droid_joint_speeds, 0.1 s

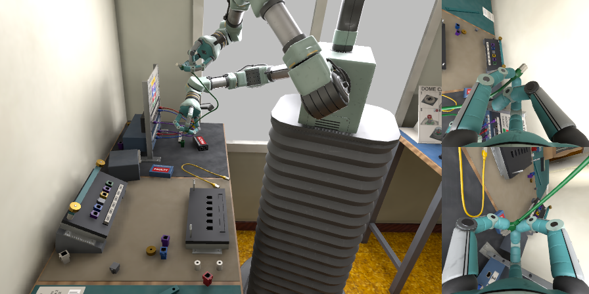R joints 66 23 -76 68 146 -74 -16, 538 35 158, -21 83 -51, 56 53 64, 8, tips 0 -19 132, 8 5 132, -7 4 132. L joints 140 -12 -135 97 149 -123 5, 493 124 443, 35 85 -40, 19 35 92, 16, tips 0 -28 101, 10 -3 147, -8 -2 146. Torso joints 473. Base. Camera 41 1024 697, 29 -83 -48, -93 -35 5

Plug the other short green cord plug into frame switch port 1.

[0.00, 0.00, 0.00, 0.00, 0.00, 0.00, 0.00, 1.00, 0.000, 0.000, 0.000, 0.000, 0.000, 0.000, 0.000, 0.000, 0.000, -0.01, -0.01, -0.01, -0.03, -0.01, 0.00, -0.02, 1.00, 0.000, 0.000, 0.000, 0.000, 0.000, 0.000, 0.000, 0.000, 0.000, 0.000, 0.000, 0.000, 0.00]
